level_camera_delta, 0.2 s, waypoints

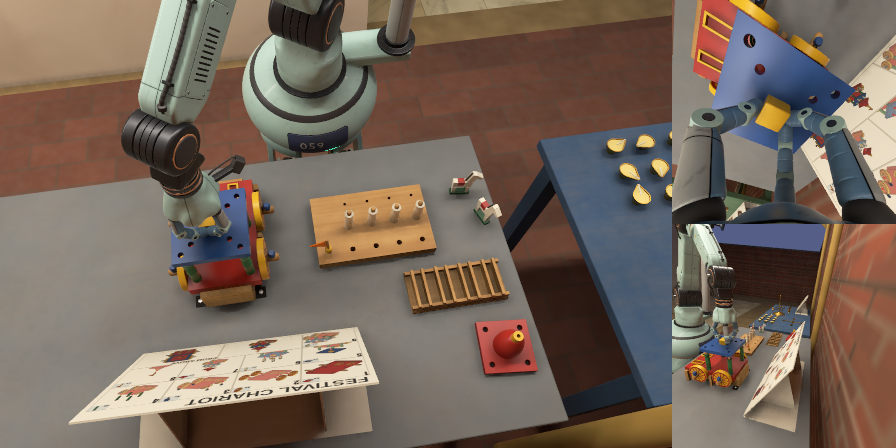R -232 768 391, -1 100 1, 16 1 -99, 18, tips 0 -34 146, 6 6 143, -6 6 143. Base. Camera 968, -1 89 46, 100 1 0

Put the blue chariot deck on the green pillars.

R500505500500500500485t500529487i496481492m503482493
